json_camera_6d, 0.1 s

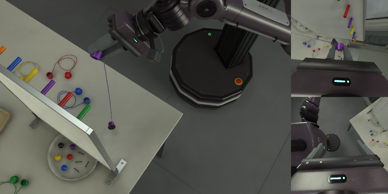R 137 -567 731, 20 70 69, -91 40 -14, 110. L -116 -110 728, -84 36 40, -53 -38 -76, 25. Camera 1168, 0 -38 -93
{"right": {"position": [0.137, -0.567, 0.731], "rotation": [0.372, 0.596, -0.712, -0.906, 0.399, -0.139], "gripper": 0.110}, "left": {"position": [-0.116, -0.110, 0.728], "rotation": [0.120, 0.850, -0.513, -0.529, -0.382, -0.758], "gripper": 0.025}}

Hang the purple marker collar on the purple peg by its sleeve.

{"right": {"position": [0.137, -0.567, 0.731], "rotation": [0.372, 0.595, -0.713, -0.906, 0.399, -0.139], "gripper": 0.110}, "left": {"position": [-0.136, -0.109, 0.728], "rotation": [0.063, 0.822, -0.566, -0.526, -0.454, -0.719], "gripper": 0.000}}
